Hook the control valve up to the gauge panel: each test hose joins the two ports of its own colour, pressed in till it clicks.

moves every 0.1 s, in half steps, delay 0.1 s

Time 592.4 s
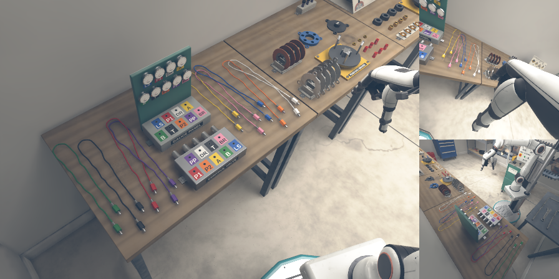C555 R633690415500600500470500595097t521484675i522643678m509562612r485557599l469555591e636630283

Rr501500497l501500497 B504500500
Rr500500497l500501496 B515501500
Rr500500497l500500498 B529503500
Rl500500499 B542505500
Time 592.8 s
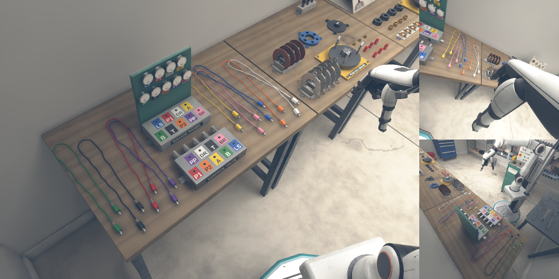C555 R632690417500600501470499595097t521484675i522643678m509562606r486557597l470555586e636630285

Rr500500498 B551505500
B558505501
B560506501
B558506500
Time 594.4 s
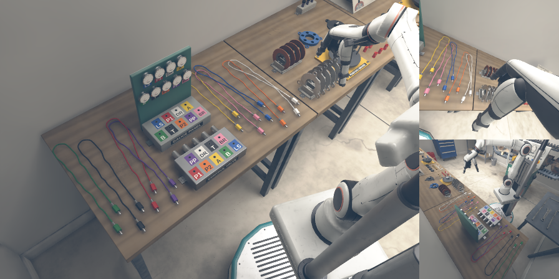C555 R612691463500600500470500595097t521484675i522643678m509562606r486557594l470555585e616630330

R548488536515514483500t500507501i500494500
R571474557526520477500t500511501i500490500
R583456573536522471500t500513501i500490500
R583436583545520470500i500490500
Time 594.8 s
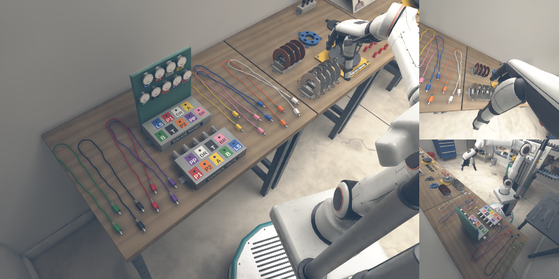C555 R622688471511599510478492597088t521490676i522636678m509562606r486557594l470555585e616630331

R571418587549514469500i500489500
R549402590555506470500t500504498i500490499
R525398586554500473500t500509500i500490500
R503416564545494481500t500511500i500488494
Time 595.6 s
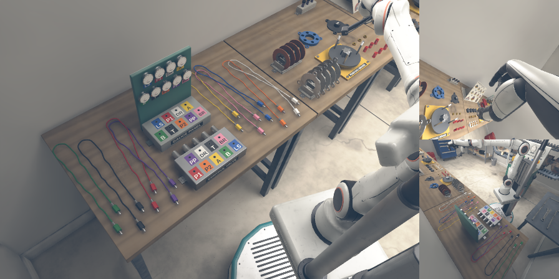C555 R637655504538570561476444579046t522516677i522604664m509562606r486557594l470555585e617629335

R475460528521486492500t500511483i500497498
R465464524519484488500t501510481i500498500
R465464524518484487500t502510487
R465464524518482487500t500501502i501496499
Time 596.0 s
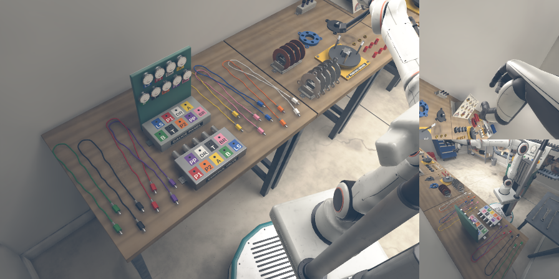C555 R631645511535558574465435567028t522530660i524597656m509562605r486557594l470555585e618629338

R457466525517480489500t499496505i500499500
R432470524516472492500t500501497
R409476521516464495500
R393486517512456497500t501504495
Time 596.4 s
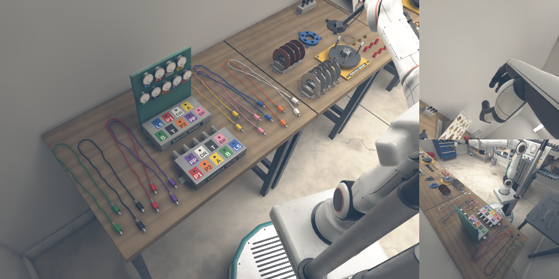C555 R619637517527545585449431552026t523531659i524595657m509562605r486557594l470555585e618629342

R374498513509448492500t501504499
R366518504505442490500
R364538493498440489500t500502500
R372556481492442486500
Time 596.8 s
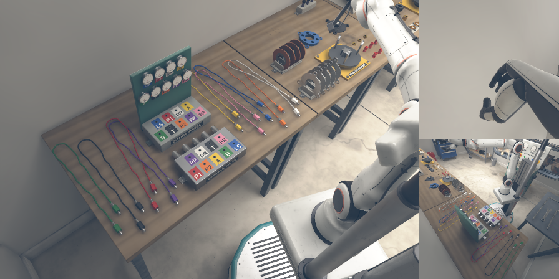C555 R595636520501539592433432529021t524537655i524595657m509562605r486557594l470555585e618629351

R384570469486442485500
R395586460480442484500
R410598455475446483500
R423608449471448480500
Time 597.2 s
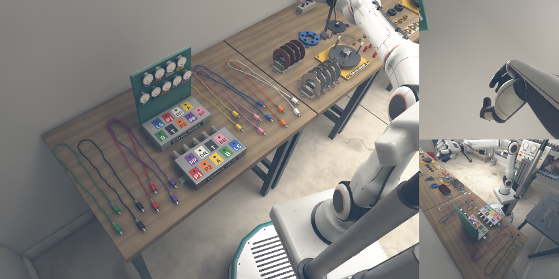C555 R564652513466549580418443500020t524538655i524595657m509562605r486557594l470555585e618630363

R439612444469450477500
R455620439467452474500
R471624435465454470500
R489626434463456467500
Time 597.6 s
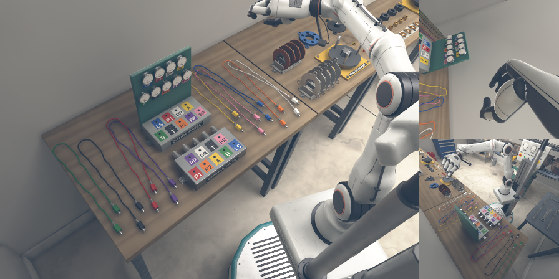C555 R549678500453571552412457479020t524538655i524595657m509562605r486557594l470555585e616634376

R504626434461460463500
R519626436460462459500
R536624440461464453500
R552622444461464449500
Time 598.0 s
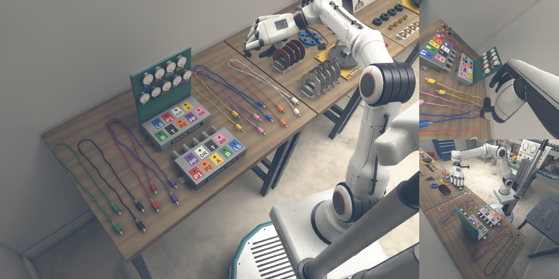C555 R549707484466593516411474462020t524538655i524595657m509562605r486557594l470555585e613640390

R565618450462464443500
R574608461466466441500
R576592471471470443500
R551572494480478456500
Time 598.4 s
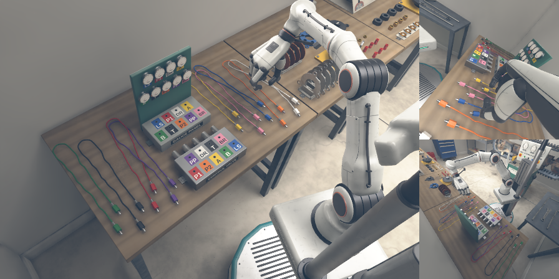C555 R565734472506599486418496443020t524538655i524595657m509562605r486557594l470555585e606652405

R503554527490490476500
R464542548
R451538554
R451540554
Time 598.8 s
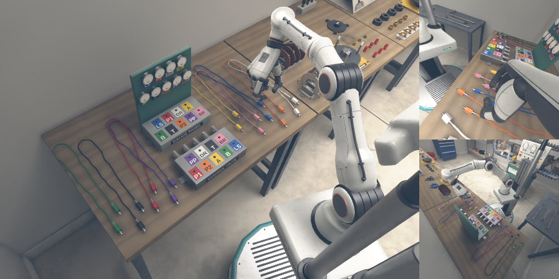C555 R571745475527594478424507436020t524538655i524595657m509562605r486557594l470555585e600667417

R468542539
R485542517
R495528503
R498510501
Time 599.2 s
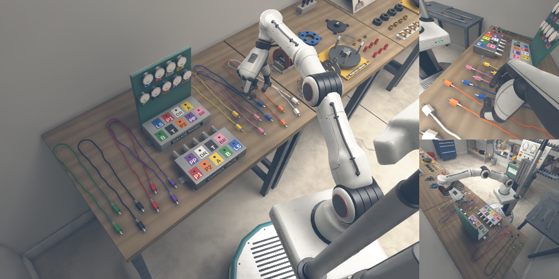C555 R562755484528593477424507435020t524538655i524595657m509562605r486557594l470555585e596684425

hold
hold
hold
hold
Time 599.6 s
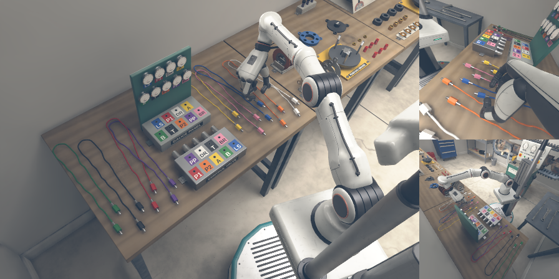C555 R562757485527594478424507436020t524538655i524595657m509562605r486557594l470555585e595684426

hold
R502496496
hold
hold
hold
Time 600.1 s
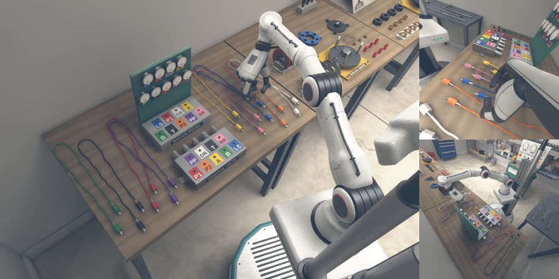C555 R562757484527594478424507436020t524538655i524595657m509562605r486557594l470555585e596683425

R503514493500498500500t500503500i500496500
R505530490t501504500i501495500
R507538489i501495500
R510536489t500503500i500495500
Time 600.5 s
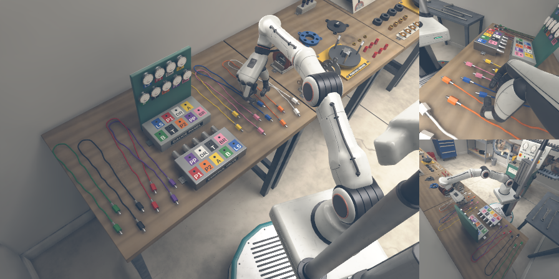C555 R562761483528594478424507435015t524541655i525592657m509562605r486557594l470555585e596683425

R509526492i500495500
R506514494t500502500i501494500
R502506496t500503500i501494500
Rt500503500i500500499
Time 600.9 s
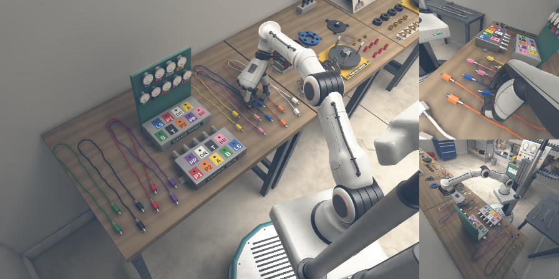C555 R563766482527594478424507435009t524544655i525586657m509562605r486557594l470555585e596682425

R506504499500498500500t500504500i499502500
Rt500504500
R503502498t500504500
Rt500504500
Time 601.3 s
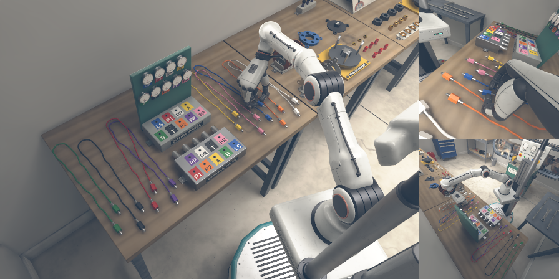C555 R564766482527594478425507434005t524548655i525587656m509562605r486557594l470555585e596682425

Rt500504500
hold
Rt500503500
Rt500498500
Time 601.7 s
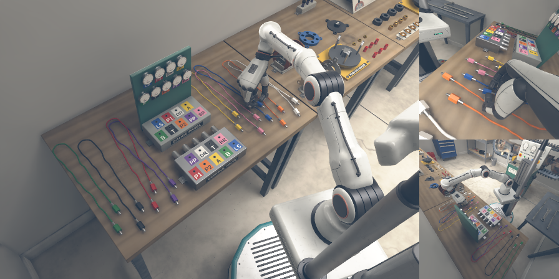C555 R564766482527594478425507434001t525552655i525587656m509562605r486557594l470555585e596682425

Rt500502498i500496499m500500498r500500498l501501499
R503498498i500497499m500500497r500501497l501501497
R502488499m500500497r500501497
R495470496502500503500t500503498i500497499m500500497r500501498l500500498
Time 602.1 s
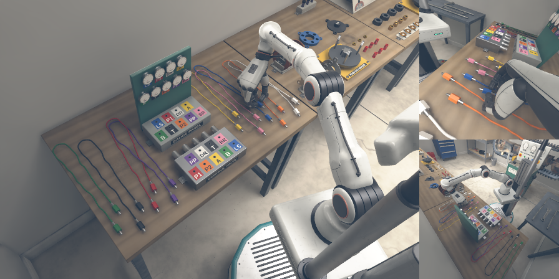C555 R564766482527594478425507434000t524553654i525585655m509562603r486557592l470556583e596682425

R485450491504498507500t501504498r500500498l500500498
R463436483511496514500i501496499m500500498
R441434473515494524500t501505498r500500498
R416444463519492531500i501495498m500500499
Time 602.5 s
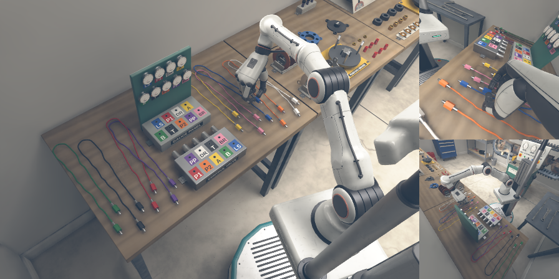C555 R557755480520597484426504433000t525553654i526585656m509562600r486557589l470556581e596674421

R397460456522492536500t500506498i501494498m500500499l500501499
R387470451524490542500t500507497i501493497m500500499r499501499
R384476450525490543500t500508497m500500499
R384482450525490543500t500509496i501492496m500500499r500501499l501500499
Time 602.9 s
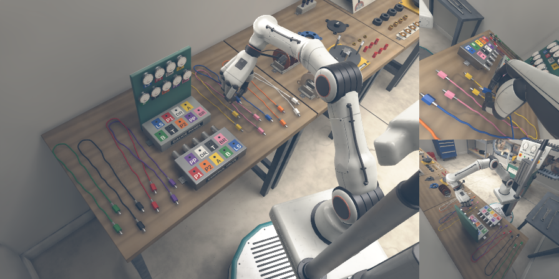C555 R533747471493600502431497428000t525553654i526585656m509562599r486558588l469557579e594658408

R384482450525490543500m500500499r500500499
R382482451526490545500t501510495i502491496m500500499
R381482449526490545500
R383482448526488545500t501511494i502490495m500500499r500501499l500500499
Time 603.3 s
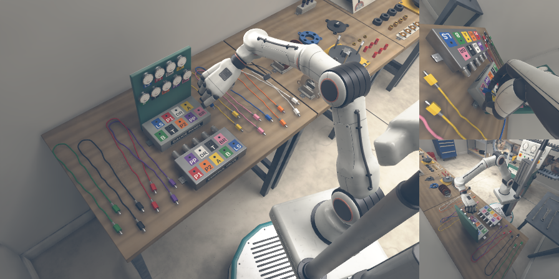C555 R509744463466593517438491422000t525554654i526585656m509562598r486558587l470557579e592648396

R384482450526488545500
R382482451525490543500t501512494i502488495m500500498r500501498
R383484453523490545500
R392490459522490538500t501513493i502487494l501500499
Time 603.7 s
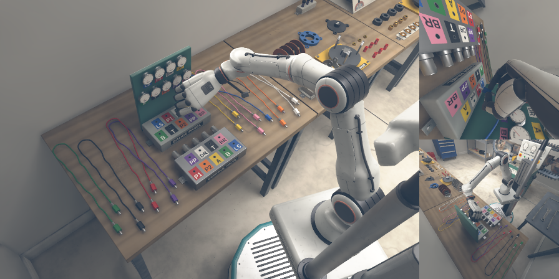C555 R478739451435570530449489415000t525554654i526584656m509562596r486559585l469557578e588646389

R404498468518492533500
R425506478513494525500t501515493i502487493m500501499
R450514491508496516500
R469514500504496510500t501516492i502485492r500500499l500501499
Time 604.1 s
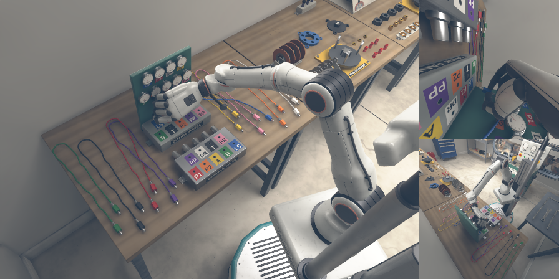C555 R458738445421552534455490411000t525554655i526584656m509563595r486559585l470557577e581649389

R486510504
R497506502t502517491m500500499r499501498l500501499
Ri503484491m500500497r499501497l500501498
Rt502518490i503483491
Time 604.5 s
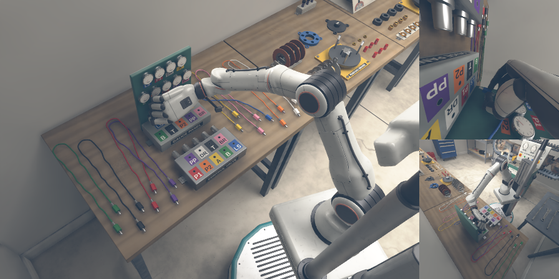C555 R455741446420549534456490411000t525554655i525584656m509563594r486560583l469558576e578652391

hold
R500498500t502519489i504482490
hold
Rt502520489
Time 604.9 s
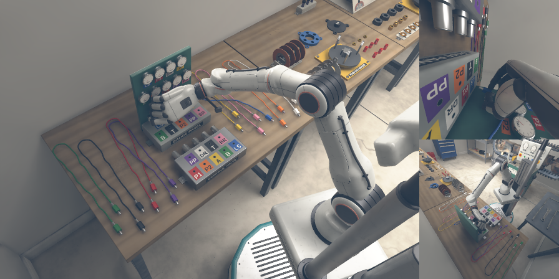C555 R455741446420549534456490411000t525554655i526584656m509563592r485560582l469559574e578652391

Ri502481489
Rt502521488i502480488
hold
hold
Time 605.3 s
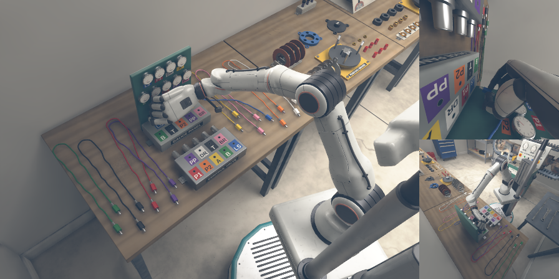C555 R455741445420549534456490411000t525554655i526584656m509563592r485560582l469559574e577653391

Rt503522487i504479488m500501499r500501499l501500499
Rt503523486i504478487
R500502500504502500500
R500510500511504498500
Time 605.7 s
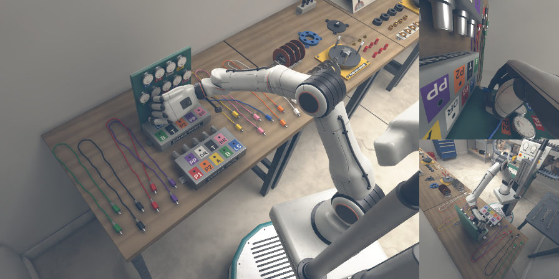C555 R455741446420549534456490411000t525554654i526584656m509564591r486560581l469559574e577653391

R501516497515506498500t503524485i504477486m500500499r500501499l500500499
R501516497517506497500
R502510496512504497500
R503504498506502499500
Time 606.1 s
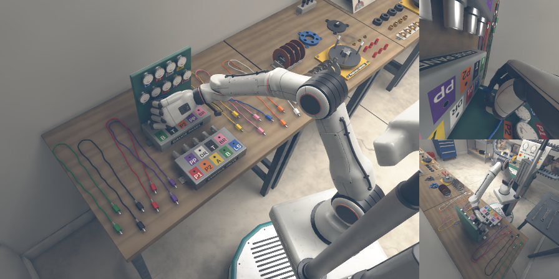C555 R454744446422546542453500412000t525554654i526584656m509564590r486561580l469559573e577651389

Rt503523486i504478487m500500499r500500499l500501499
Rt502519489i503482490m500501497r499501498l500501498
Rt502514492i503486493m500501496r499501497l500501498
Rt501511494i502489495m500501498
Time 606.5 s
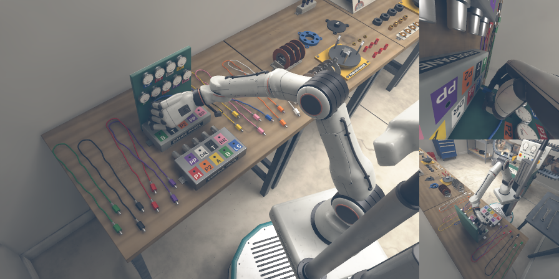C555 R454745446423546544452502412000t525554655i525584656m509564589r486561579l468560572e577650388

Rr500501500l501500500
R501498497m500499502r500500501l501500501
R501498494502500499500
R502504496
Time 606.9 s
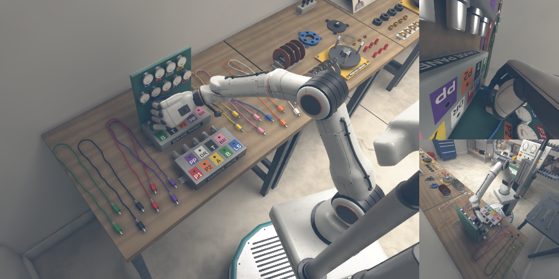C555 R454745446423546544452502412000t525554655i525584657m509564588r485562578l468560571e577650388

R505510497
R513512494
R519510488
R515510490t502514493i503486493l501499501
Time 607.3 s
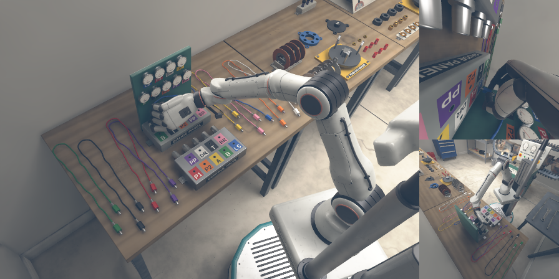C555 R455746445423546544452503413000t524554654i525585657m509564588r485562579l468560571e577650388

R508512495t503517491i503483490m500500501
Rt505519489i504481488
Rt506521488i505479487
Rt506524486i505476485
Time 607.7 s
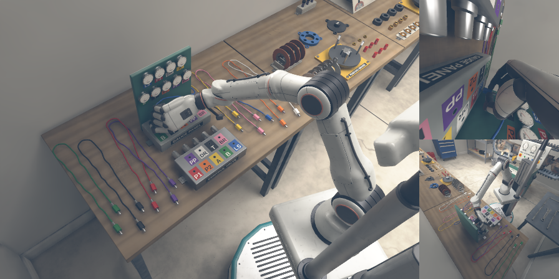C555 R456747444423545544452503413000t523554654i526585657m509564589r485562579l468559572e578650388

Ri500474483
Rt507525485
hold
R503498498
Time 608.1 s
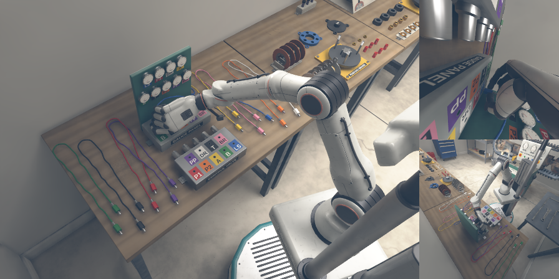C555 R457748444423546544452503413000t520555655i527586657m509564589r485562579l468559572e578650388

hold
hold
R503502498
R504506500
R506510501t511525485i504475484
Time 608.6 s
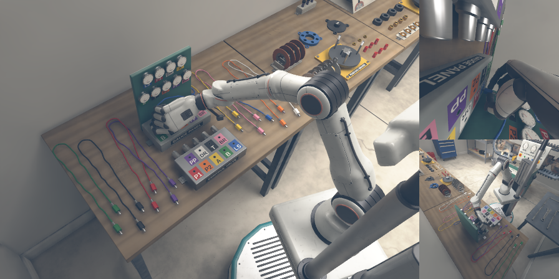C555 R457748444423546544452503413000t520555654i527586657m509564589r485562579l468559572e578650388

R507516503
R508520502
R508522502499502498500
Rt506524486
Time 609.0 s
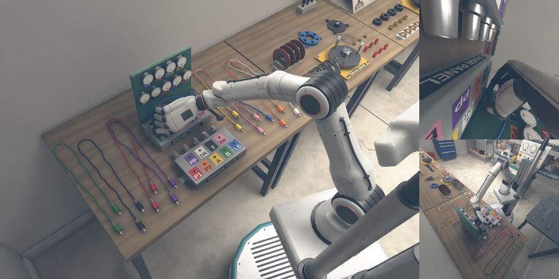C555 R457749445422545544452503412000t522555654i525586657m509564589r485562579l468559572e577651389

hold
hold
hold
hold
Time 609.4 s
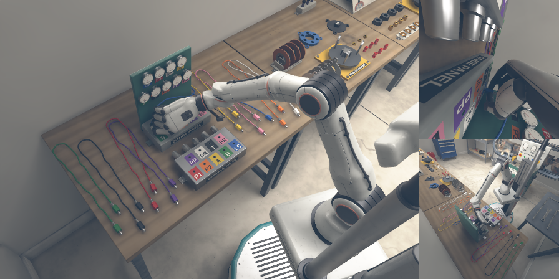C555 R457750445423545544451503413000t521555654i525586657m509564589r485562579l468559572e577651389

R508520502
R508522502
R509524504
R509526504
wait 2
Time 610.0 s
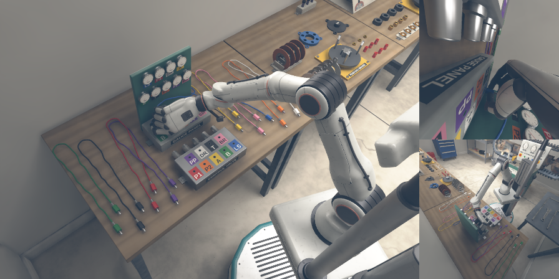C555 R457750445423545544451502413000t520556653i525586657m509564589r485562579l468559572e577652389

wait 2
R508512502t506517491i504480489
R506508501t502506497i501493497
R503504501500500500500t500499500i500501500
R500496500
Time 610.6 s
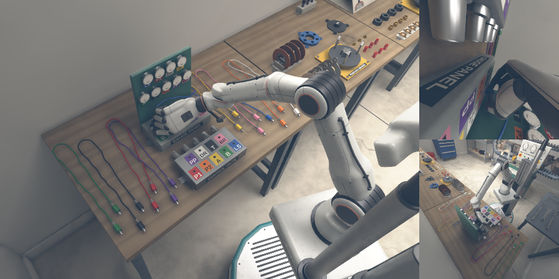C555 R457751445423546544451502413000t519556654i525587657m509564589r485562579l468559572e577652389

R499480498t500498500i500502500
R497462499t500497500i500502500
R499458498t500492500i499505499m500499502r500499502l500499502
R501466497t503489500i499506499m500499508
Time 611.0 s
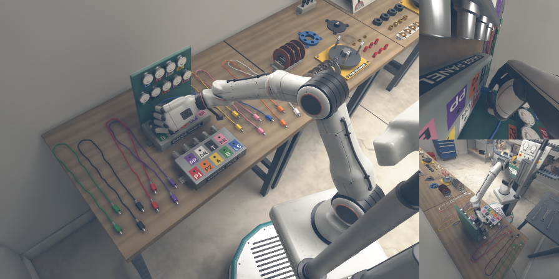C555 R456747445423545544451502413003t519552654i525589657m509564589r485562579l468559572e578650388

R501480497t504491501i500502500m500497510r500497508l501497507
Ri500499500m500499510r500498505l501499504
R502498499m500500507r500498508l502498507
Rt501500500m500501505r500499507l501499506
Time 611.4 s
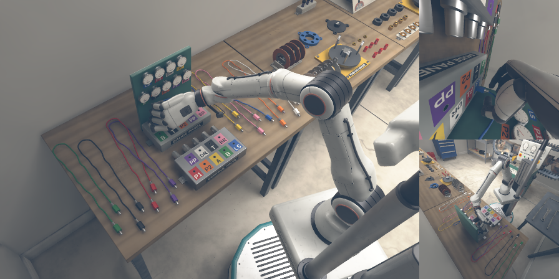C555 R456744444423546544451502413014t523542654i524592657m509561601r486559586l469557578e579649387

Rt501500500r500499506l501499505
hold
Rm500500501l501500501
Rr500500501
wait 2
R503500498t500505500i500495500
R503502498
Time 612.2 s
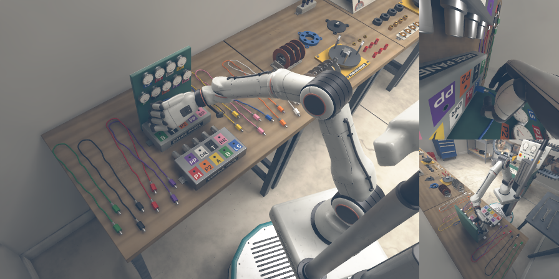C555 R456744444423546544451502413014t524542654i524592657m509562605r486557594l470555584e579649387

R502504499i501494500
Rt500502500i501494499
R502500499i501494500
Rt500502500i500495500
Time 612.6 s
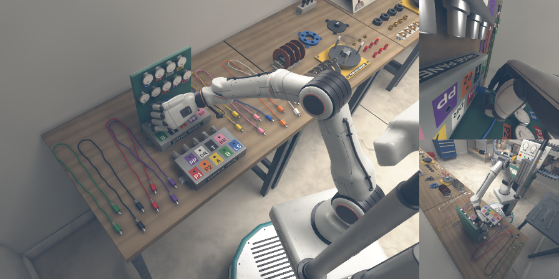C555 R456745444423546544451502413006t524547655i525585657m509562605r486557594l470555584e578649387

Rt500503500i500495500
R503500498t500504500i500494500
R504504500t500504500i500500499
R506510501t500504500i500501499
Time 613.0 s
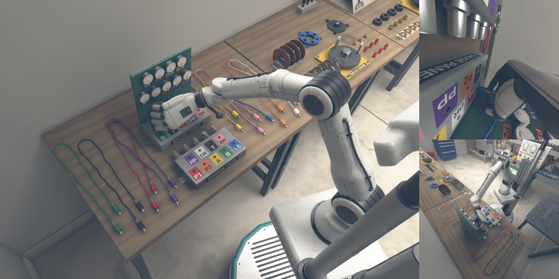C555 R456745444423546544451502413000t524549655i526580657m509562605r486557594l470555584e578649387

R506514501t500504500
R507520500t500504500
R507522500t500504500
Rt501502498i501496498m500500499r500500499l500500499
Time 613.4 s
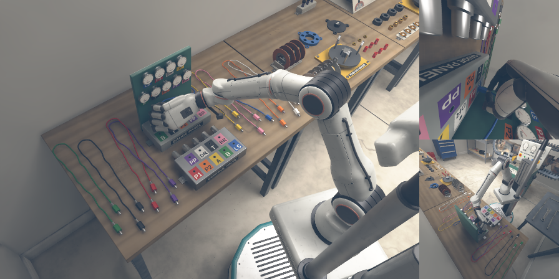C555 R456746445422545544451502413000t524555655i526582656m509562605r486557594l470555584e578650388

R504522500t501502498i501495498m500500497r500500497l500501498
hold
Rm500500497r500500498l501501498
hold
Rr500500499
R508516497t500496501i500500499m500500501r500501500
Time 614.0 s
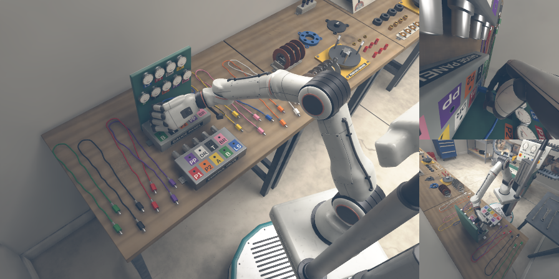C555 R456746445422545544451502413000t524557653i526582656m509562601r486557591l470556582e578650388

R510508496t500487503i499508500m499500503r500500502l500499502
R517496489t500482502i499513500r500500503
R526484481499500498500t500486502i498512501m500500503l500500502
R532470473491504494500t500493500l500500502
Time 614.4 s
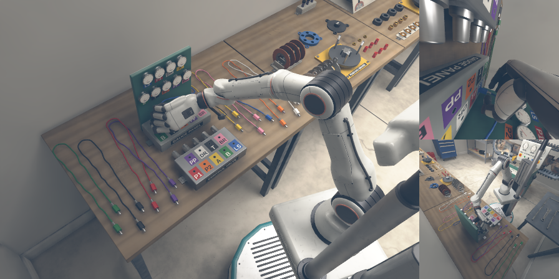C555 R458746443423546544451502413014t524542656i525592656m509562604r486557593l470555583e579649387

R537472465482506483500t500498499m500500501
R535482457473510472500
R531492455465514463500
R526496455461514461500
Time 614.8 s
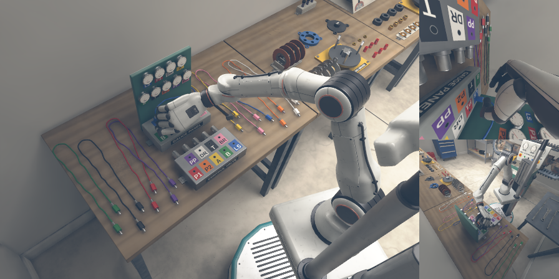C555 R466742435434564540446496416020t524538655i524596656m509562606r486558593l469556585e585642380

R525496456460514459500
R522500448460514459500
R514502439460516459500
R503506422459516457500
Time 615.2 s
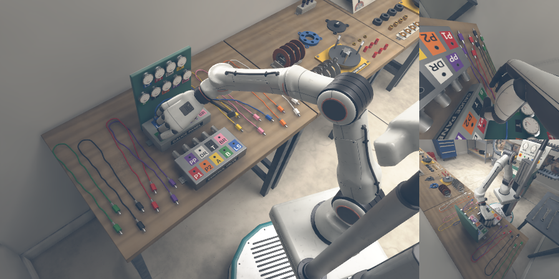C555 R472743426457587526436491423020t524538655i524596656m509562606r486558593l469556585e585641377

R494508407459516457500
R485512396459516457500
R475514393457516458500
R460518402458516460500
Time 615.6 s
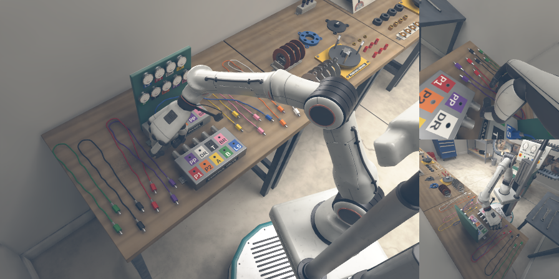C555 R472747402494600497424493436020t524538655i524596656m509562606r486558593l470556585e578644376

R444520417459516462500
R438526439466512469500
R443530462475510478500
R461526479485508488500
